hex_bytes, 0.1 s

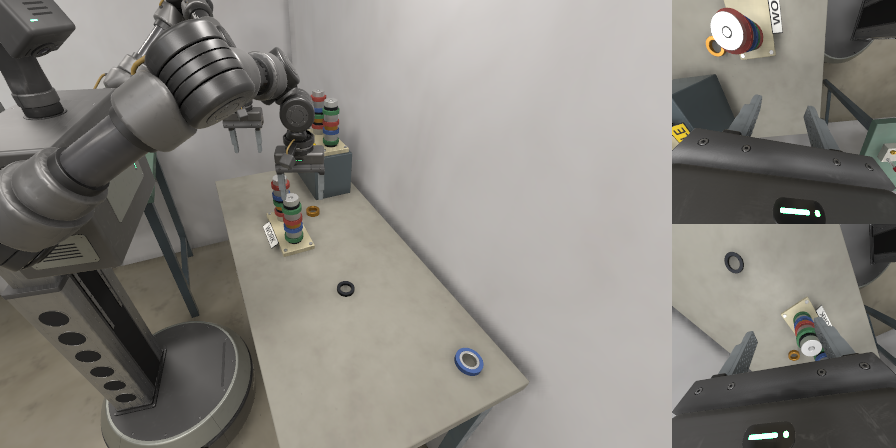R -78 428 661, 0 100 1, -100 0 -4, 80. L -268 425 916, 0 100 0, -100 0 -6, 60. Base. Camera 667, 1 62 78, 100 -1 0

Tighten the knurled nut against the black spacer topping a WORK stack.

8067F37F4800800800455800800800800800800744800800800
